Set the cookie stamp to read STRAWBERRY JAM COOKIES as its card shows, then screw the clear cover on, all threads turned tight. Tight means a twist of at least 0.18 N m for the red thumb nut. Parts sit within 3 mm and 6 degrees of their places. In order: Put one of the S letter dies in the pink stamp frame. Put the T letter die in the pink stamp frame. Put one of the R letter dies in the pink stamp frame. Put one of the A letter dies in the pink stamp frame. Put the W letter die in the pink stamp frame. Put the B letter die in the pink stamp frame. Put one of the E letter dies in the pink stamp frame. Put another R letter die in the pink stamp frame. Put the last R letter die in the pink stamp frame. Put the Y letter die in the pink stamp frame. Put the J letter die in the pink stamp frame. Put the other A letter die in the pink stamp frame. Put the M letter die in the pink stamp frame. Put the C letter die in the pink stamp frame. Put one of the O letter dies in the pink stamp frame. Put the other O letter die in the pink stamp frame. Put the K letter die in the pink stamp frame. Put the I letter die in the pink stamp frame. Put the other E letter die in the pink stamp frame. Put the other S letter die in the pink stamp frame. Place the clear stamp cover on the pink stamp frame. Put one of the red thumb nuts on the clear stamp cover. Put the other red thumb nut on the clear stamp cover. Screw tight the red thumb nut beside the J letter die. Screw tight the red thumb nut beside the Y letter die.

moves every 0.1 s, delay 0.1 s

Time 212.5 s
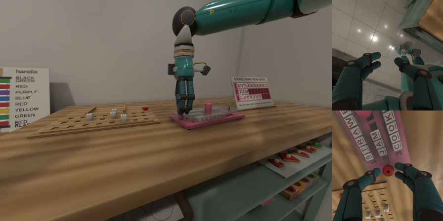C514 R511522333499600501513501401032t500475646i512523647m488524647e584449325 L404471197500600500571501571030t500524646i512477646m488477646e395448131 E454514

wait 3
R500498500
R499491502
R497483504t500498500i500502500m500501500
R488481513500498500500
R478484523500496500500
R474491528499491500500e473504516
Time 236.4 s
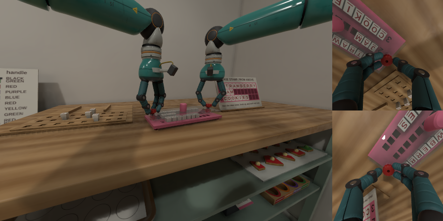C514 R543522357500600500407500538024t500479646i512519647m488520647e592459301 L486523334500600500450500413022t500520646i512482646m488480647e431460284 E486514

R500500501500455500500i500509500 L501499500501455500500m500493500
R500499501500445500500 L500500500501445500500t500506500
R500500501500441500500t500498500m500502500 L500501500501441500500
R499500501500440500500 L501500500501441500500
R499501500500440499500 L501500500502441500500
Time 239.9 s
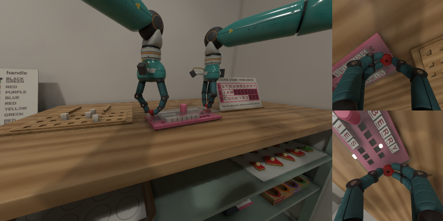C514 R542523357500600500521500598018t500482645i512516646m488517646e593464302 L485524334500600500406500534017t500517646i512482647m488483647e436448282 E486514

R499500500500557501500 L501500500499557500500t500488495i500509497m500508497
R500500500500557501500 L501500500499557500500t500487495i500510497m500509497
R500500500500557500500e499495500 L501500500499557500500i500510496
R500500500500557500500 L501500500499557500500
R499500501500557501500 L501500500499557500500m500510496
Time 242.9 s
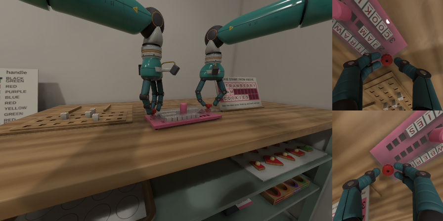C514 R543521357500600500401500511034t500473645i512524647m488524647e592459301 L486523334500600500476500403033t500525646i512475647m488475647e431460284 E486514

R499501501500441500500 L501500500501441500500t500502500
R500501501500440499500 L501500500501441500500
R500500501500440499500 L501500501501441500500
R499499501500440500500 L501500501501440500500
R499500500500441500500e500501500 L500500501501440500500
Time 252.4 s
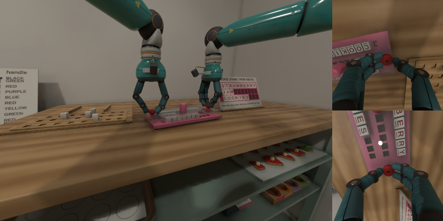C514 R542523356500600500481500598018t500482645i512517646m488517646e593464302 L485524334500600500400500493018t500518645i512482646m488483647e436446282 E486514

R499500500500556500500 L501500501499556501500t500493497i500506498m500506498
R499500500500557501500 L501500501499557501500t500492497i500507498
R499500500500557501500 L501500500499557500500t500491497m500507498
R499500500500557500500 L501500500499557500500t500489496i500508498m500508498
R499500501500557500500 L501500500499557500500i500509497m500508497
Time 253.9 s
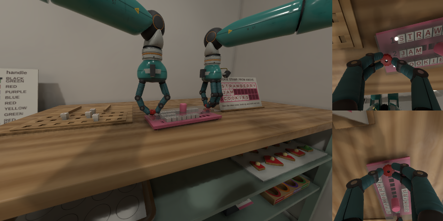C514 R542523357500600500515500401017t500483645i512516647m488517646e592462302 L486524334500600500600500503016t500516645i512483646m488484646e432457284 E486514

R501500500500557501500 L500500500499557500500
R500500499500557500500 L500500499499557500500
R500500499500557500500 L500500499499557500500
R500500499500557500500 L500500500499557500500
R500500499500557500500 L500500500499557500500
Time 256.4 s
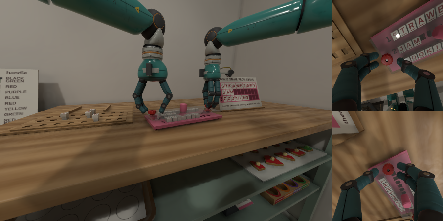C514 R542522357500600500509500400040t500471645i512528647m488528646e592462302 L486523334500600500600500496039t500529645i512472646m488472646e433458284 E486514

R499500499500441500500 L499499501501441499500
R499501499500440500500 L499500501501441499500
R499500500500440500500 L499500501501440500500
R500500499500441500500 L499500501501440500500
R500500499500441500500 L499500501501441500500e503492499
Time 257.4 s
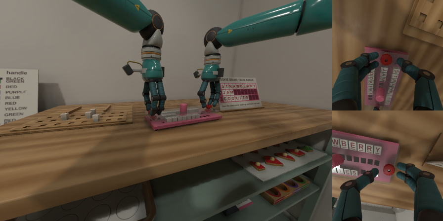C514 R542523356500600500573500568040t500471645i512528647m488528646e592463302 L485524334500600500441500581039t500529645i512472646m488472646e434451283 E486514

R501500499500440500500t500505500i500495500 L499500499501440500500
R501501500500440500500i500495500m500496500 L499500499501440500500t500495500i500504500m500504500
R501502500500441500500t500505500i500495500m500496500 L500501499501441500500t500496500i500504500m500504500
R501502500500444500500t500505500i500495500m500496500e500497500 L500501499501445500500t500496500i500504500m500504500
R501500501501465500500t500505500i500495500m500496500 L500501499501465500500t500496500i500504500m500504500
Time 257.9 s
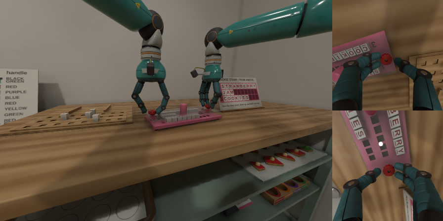C514 R542523356500600499482501598029t500477645i512523647m488523646e593465302 L485524334500600500400500494030t500524645i512477646m488477646e436447282 E486514

R500499501501488500500t500505500i500495500m500496500 Lt500496500i500504500m500504500
R500500500500498500500t500504500i500495500m500496500 Lt500496500i500504500m500504500
Rt500499500i500495500m500496500 L500500501500500500500t500496500i500499500m500504500
Rt500502499i500498499m500499500 Lt500496500i500499500m500504500
R500501500500503500500t500509497i500494497m500495498 L500500500500502500500t500501500m500502500
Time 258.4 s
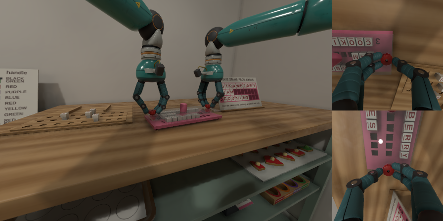C514 R542523357500600500452500588020t500481646i512517647m488518647e593464302 L485524334500600500407500464020t500518646i512480647m488482647e436446282 E486514

R500501499500515500500t500519492i500487494m500488495 L500500500500515500500t500492497i500509498m500506498
R500500499500529500500t500528485i500479490m500479491 L500501500499530500500t500483492i500515495m500513495
R499500500500543500500t500529484i500477490m500478490 L500501501499543500500t500485494i500512496m500510496
R499500500500553500500i500477490 L500500501499553500500t500484493i500513495m500512495
R499499501500557500500m500478490 L500500500499558500500t500481492i500515495m500514495e497505501
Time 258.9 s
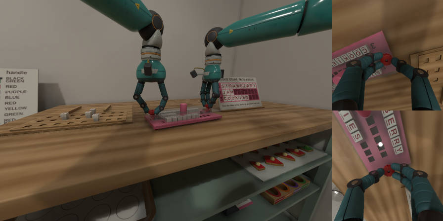C514 R542523356500600500501500600014t500485644i512515646m488517646e593464302 L485524334500600500401500513016t500516645i512482646m488484646e435448282 E486514

R499499501500558500500 L500500500499559500500t500479489i500517493m500517493
R499500501500559501500 L500500500499558501500t500476488i500519492m500519492
R500500500500559501500 L500500500499558501500t500474486i500522491m500521491
R501499500500558500500 L501500500499558500500t500473485i500523490m500522490
R501500501500558500500 L501500500499559500500
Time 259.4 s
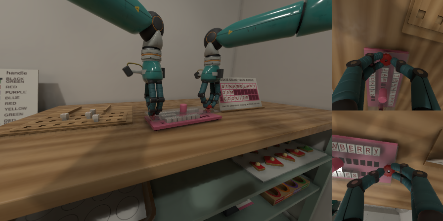C514 R542524356500600500584500555014t500484644i512515646m488517645e593464302 L486524334500600500456500590015t500515644i512482646m488484646e434452283 E486514

R500500502500559500500 L500500500499559501500
R500499501500559500500e499495500 L500500500499558501500
R501499501500558500500 L500500500499558500500
R501499501500558501500 L500500499499559500500
R501500501500558501500 L500500499499559500500
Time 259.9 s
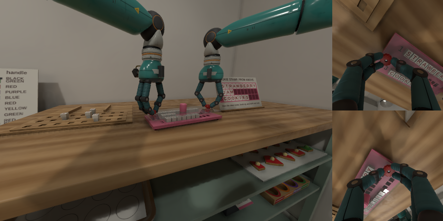C514 R542523357500600500581500442014t500484644i512515646m488517646e592462302 L486524334501600500568500573014t500515644i512483646m488485646e433455284 E486514

R501500500500558500500 L500500499499558500500
R501500500500554500500 L500500499499554500500e499501500
R500500500500547500500 L500500499499548500500
R500499500500537500500 L500500499500537500500
R500499500500528500500e499495500 L500500500500528500500
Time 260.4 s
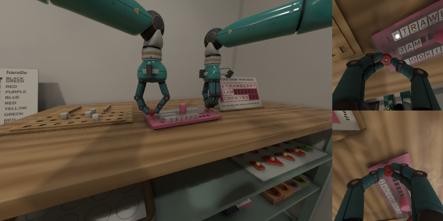C514 R542523357500600500498500400014t500485644i512515646m488517645e592462302 L486524334500600500599500484014t500515644i512482646m488484646e432457284 E486514

R500500500500524500500 L500500500500524500500
R500500500500523500500 L501500499499523500500
R500500500500523501500 L501500499499523500500
R499499500500521501500 L501500499500522500500
R499499500500513500500 L501500500500514500500
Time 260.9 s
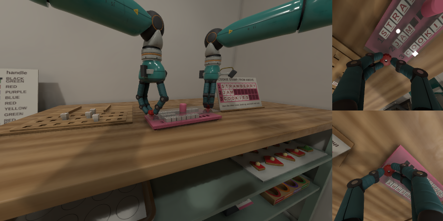C514 R543523357500600500454500411014t500484644i512515646m488517645e592461302 L486524334500600500582500443014t500515644i512482646m488484646e432458284 E486514

L501500500
hold
hold
R500499500500509500500 L501500500500508500500
R500499500500519500500 L500500499500517500500
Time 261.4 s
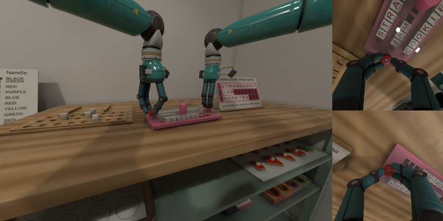C514 R543523357500600499446500416014t500484644i512515646m488517645e592461302 L486524334500600500576500435014t500515644i512482646m488484646e432459284 E486514

R500500500500523500500 L500500499500521500500
R500499500501523500500 L500500500499521500500
R500499500501522500500 L500500500499521500500
R500500500500522500500 L501500500500519500500
R500500499500523500500 L501500500500512500500
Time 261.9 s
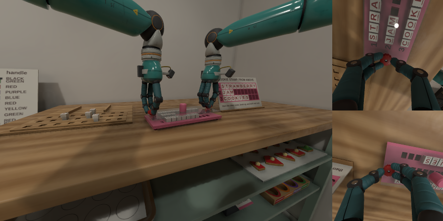C514 R543523357500600500419500442014t500484644i512515646m488517646e592461302 L486524334500600500550500413014t500515644i512482646m488484646e431459284 E486514

R500499499500523500500
R500499499500522501500
R499499500500521501500 L501500499500501500500t500474486m500523489
R499499500500513500500
hold
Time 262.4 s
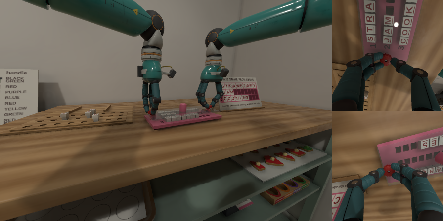C514 R543523357500600500402500483014t500484644i512515646m488517645e593461301 L485524334500600500540500409014t500515644i512482646m488484646e431460284 E486514

hold
R499499500500500500500
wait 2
Rt500521490i500483493m500483493
Rt500508497i500494498m500494498
R499498500500500500500t500499500i500501500m500501500
R500498500t500498500i500502500m500502500
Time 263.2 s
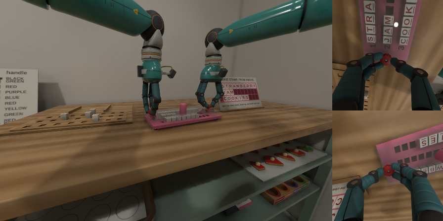C514 R543523357500600500401500484016t500483645i512515646m488517646e593461302 L486524334500600500541500409014t500515644i512482646m488485646e431460284 E486514

R500498500500497500500t500498500i500503500m500503500
R500498500501485500500t500497500i500504500m500504500
R500498501500471500500t500491500i500511500m500509500e499497500
R501499501500458500500t500491500
R500500501500450499500i500507500
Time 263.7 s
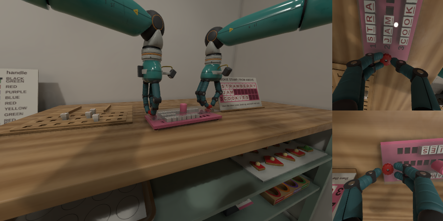C514 R543522357500600500410500456031t500475645i512523646m488524646e592460302 L486524333500600500541500409014t500515644i512482646m488485646e431460284 E486514

R500501500500446499500m500502501
R499500500500444500500
R499500500500444500500
R499500500500445500500
R499500500500445500500e500500500
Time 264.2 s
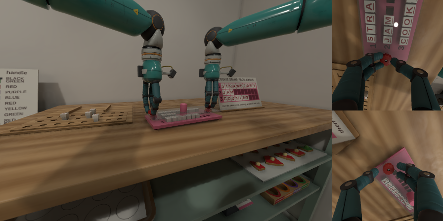C514 R542522357500600500491500400040t500471645i512528646m488528647e592462302 L486524333500600500541500409014t500515644i512482646m488485646e431460284 E486514

R499500500501445500500
R499500499501445500500
R500500499500444500500
R500500499500445499500
R499500499500445499500t500504500i500496500m500495500
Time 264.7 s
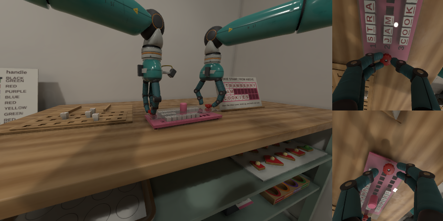C514 R542522357500600500581500442040t500471645i512528646m488528647e592462302 L486524334500600500541500409014t500515644i512482646m488485646e431459284 E486514

R499501499500444500500e500500500
R500501499500445500500t500504500i500496500m500495500
R501501499500445500500t500504500i500496500m500494500
R501501499500448500500t500504500i500496500m500495500
R500501500500468500500t500504500i500496500m500494499
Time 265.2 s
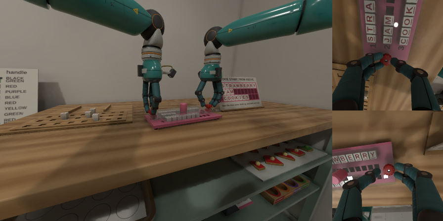C514 R542522357500600500592500540028t500476645i512523646m488521647e592463302 L486524334500600500541500409014t500515644i512482646m488485646e431459284 E486514

R500500500500489500500t500504500i500496500m500499499
Rt500504501i500496501
Rt500504500i500496500m500501500
R500500500500502500500t500505500i500495500
R500500500500511500500t500510496i500491497m500491498
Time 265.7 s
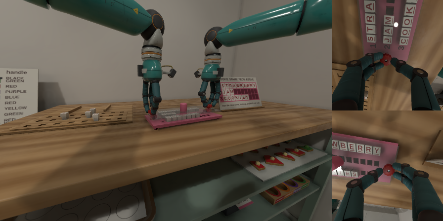C514 R542522357500600500583500556021t500481646i512519647m488520646e593464302 L486524334500600500541500409014t500515644i512482646m488485646e431459284 E486514

R500500501500522500500t500521490i500483493m500482494
R500500501500527500500t500529483i500476488m500475489
R500500501500528500500t500528484i500478489e499496500 Lt500475487
R500500500500528500500t500528485i500477490m500475489
R500501500500527500500t500524487m500474488 L500500500
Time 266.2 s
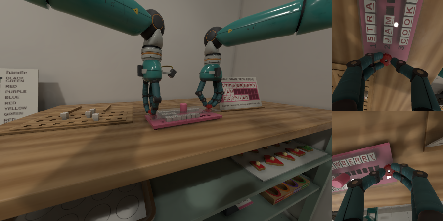C514 R542522357500600500599500516006t500491641i512512644m488516645e592463302 L486524333500600500541500409014t500515644i512482646m488485646e431460284 E486514

R499503500500527500500t500521488m500479491
R498503500500527500500
R498503500500527500500
R498503500500528501500
R498503500500528501500
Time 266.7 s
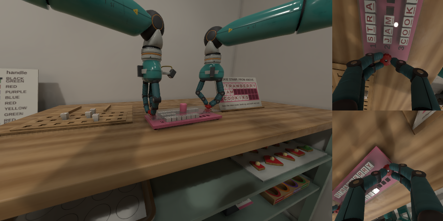C514 R542522357501600500596500471006t500490642i512512645m488515645e592462302 L486524334500600500541500409014t500515644i512482646m488485646e431460284 E486514

R498503500499526501500
R498503500499520501500
R500500500500499500500 L500500500500500500500
hold
hold
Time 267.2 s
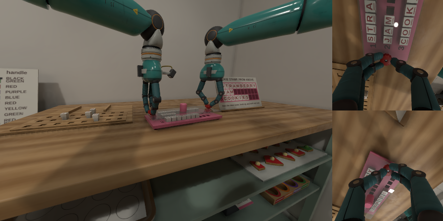C514 R543522357500600500582500443006t500490642i512511645m488515645e592462302 L486524333500600500541500409014t500515644i512482646m488485646e431459284 E486514

hold
hold
R500501500500507500500
R500501500500514500500
R500501500500517500500
R500501500500517500500
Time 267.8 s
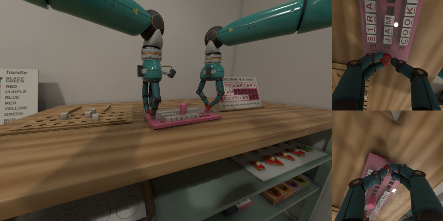C514 R543522357500600500574500433006t500490642i512511645m488515645e593463302 L486524333500600500541500409014t500515644i512482646m488485646e431459284 E486514

R499501500500517500500
R499501500500517500500
R499501500500511500500
hold
L500500500
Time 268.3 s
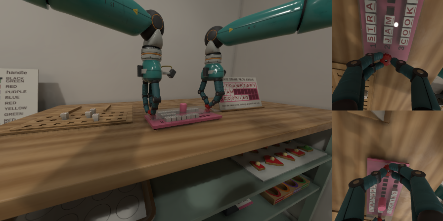C514 R543522357501600500555500417006t500490642i512511645m488516645e593462302 L485524334500600500541500409014t500515644i512482646m488485646e431459284 E486514

hold
Ri500483491 Lt500481491i500518493m500518492
Rt500512494i500491495m500487495 Lt500493498i500506498m500506498
Rt500493501i500507500m500503500 Lt500501500i500499500m500499500
Rt500480503i500519501m500514501 Lt500502500i500498500m500498500
Rt500476503i500521502m500516501 Lt500503500i500498500m500497500
Rt500479502i500515501m500515501 Lt500504500i500497500m500496500
Rt500492501i500506501m500506501 Lt500513500i500488500m500487500
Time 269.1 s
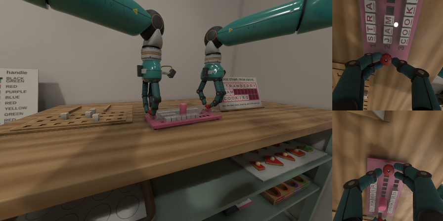C514 R542522357501600500555500417034t500474645i512525646m488526646e592463302 L485524333500600500541500409020t500518645i512479646m488482646e431459284 E486514

Rt500499500 Lt500512501i500488500m500485500
Rm500499500 Lt500509501i500493500m500490500
Rt500502500 Lt500504500m500497500
Lt500502500
hold
R500499500 Lt500501500
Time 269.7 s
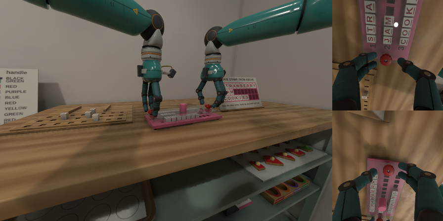C514 R543522357501600500555500417046t500468645i512531647m488531647e592463302 L485524333500600500541500409046t500531645i512469646m488468646e431459284 E486514

L500499500
R500497500 L500497500
R500488500 L500488500
R501477500 L499478500
R505465502 L495465498
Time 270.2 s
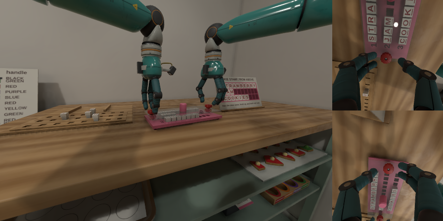C514 R543520357501600500555500417046t500468645i512531647m488531647e592462302 L485522333500600500541500409046t500532645i512469646m488469646e431458284 E486514

R510456504 L490457495
R519456507 L482456492
R525463510 L475463490
R522475510 L478474491
R515484507 L485484494
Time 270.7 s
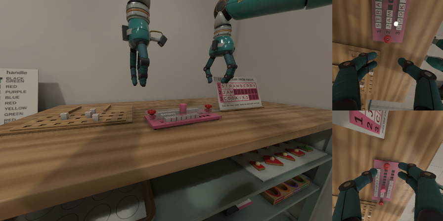C514 R551497361500600500555500417046t500468645i512531647m488531647e593454300 L477500330500600501541501409046t500532645i512469646m488469646e424448281 E486514

R507492503 L493493497
hold
hold
R500501500 L500500500
hold
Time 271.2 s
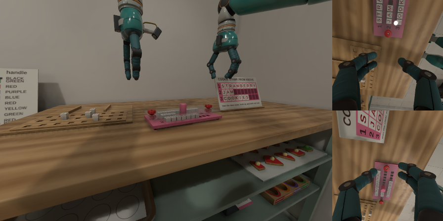C514 R554494362500600500555500417046t500468645i512531647m488531647e592452300 L474497329500600500541500409046t500532645i512469646m488469646e420445279 E486514

hold
hold
hold
hold
hold
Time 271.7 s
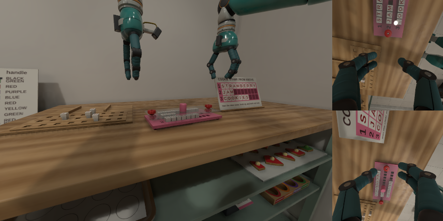C514 R554495362501600500555500417046t500468645i512531647m488531647e592452300 L474497329500600500541500409046t500532645i512469646m488469646e420445279 E486514

done
